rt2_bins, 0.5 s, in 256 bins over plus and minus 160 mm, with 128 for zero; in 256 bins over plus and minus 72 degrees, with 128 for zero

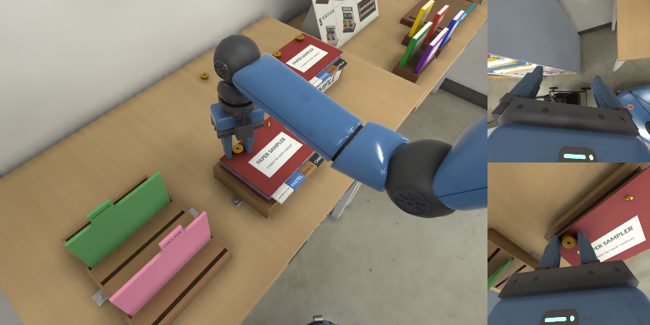R 534 -339 87, 0 0 -100, -69 -72 0, 35. L 405 316 241, 62 19 -76, -40 -76 -51, 94. Base. Camera 342 40 611, 25 -54 -81, -90 -44 2

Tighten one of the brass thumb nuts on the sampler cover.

0 128 128 127 128 128 128 255 128 128 128 128 128 128 0 128 128 128
